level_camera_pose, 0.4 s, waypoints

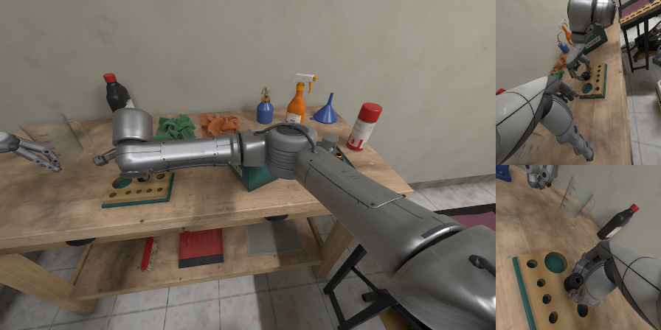R -332 436 447, 0 100 3, -68 -2 73, 30, tips 14 25 134, 26 72 135, 7 71 136, -11 47 60. L -533 344 331, 0 100 1, -73 1 -68, 104, tips 9 10 133, 25 -112 135, 6 -113 135, -11 -113 131. Base. Head -8 42. Camera 646, 0 67 74, 100 0 0
R417609362500600503432498573030t500500500i500500500m500500500r500500500 L367586333500600501427501432104t500500500i500500500m500500500r500500500 B500500500 E500500

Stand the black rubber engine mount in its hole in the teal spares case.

R417610362500600502432498573035t499496500i500505500m500505500 L367586333500600502427501431104
